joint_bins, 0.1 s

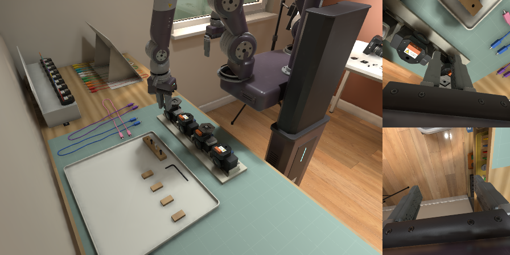R joints -39 20 12 108 0 40 39, 348 45 220, 0 0 -100, 0 100 0, 94. L joints 69 22 13 131 16 18 -143, 173 431 144, 5 -9 -99, 86 51 0, 22. Torso joints 762. Base. Camera -534 795 657, 65 -45 -62, -57 -82 0

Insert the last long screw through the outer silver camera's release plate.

128 128 128 128 128 128 128 255 139 136 127 119 115 127 128 60 128 128 128 128
